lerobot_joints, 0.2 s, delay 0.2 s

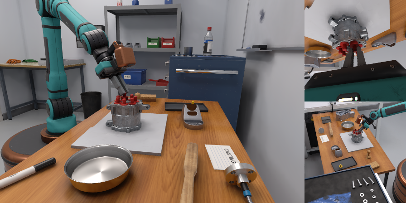R joints 38 -1 117 19 29 -29, 621 -388 137, 56 -23 -79, 39 92 0, 11. Camera 834 -1044 287, -15 95 -27, 99 16 1
{"j1.pos": 37.7, "j2.pos": -1.1, "j3.pos": 117.0, "j4.pos": 19.2, "j5.pos": 28.7, "j6.pos": -28.8, "grip.pos": 10}

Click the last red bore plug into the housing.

{"j1.pos": 37.6, "j2.pos": -0.2, "j3.pos": 118.3, "j4.pos": 20.5, "j5.pos": 26.7, "j6.pos": -30.2, "grip.pos": 0}
